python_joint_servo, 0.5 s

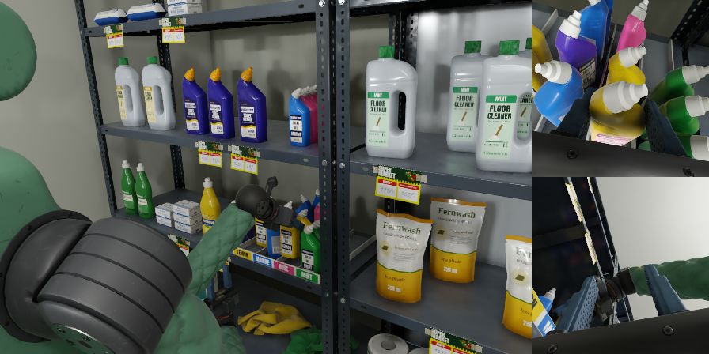R joints 29 1 -47 59 21 102 37, 744 58 -1, 0 0 100, -97 26 0, 55. L joints 32 -9 -28 100 -7 -80 15, 873 -132 129, 77 -21 -60, -26 -97 0, 54. Torso joints 693. Base. Camera -236 -583 642, 86 41 -29, 41 -91 -6
right.servo_j([0.499, 0.026, -0.817, 1.024, 0.375, 1.775, 0.643])
right.gripper.move(0.055)
left.servo_j([0.550, -0.165, -0.492, 1.747, -0.120, -1.404, 0.264])
left.gripper.move(0.054)
torso.move(0.693)
base.move(0.000, 0.000, 0.000)

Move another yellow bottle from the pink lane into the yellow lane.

right.servo_j([0.499, 0.026, -0.817, 1.022, 0.375, 1.776, 0.643])
left.servo_j([0.539, -0.078, -0.402, 1.859, -0.012, -1.485, 0.187])
left.gripper.move(0.045)
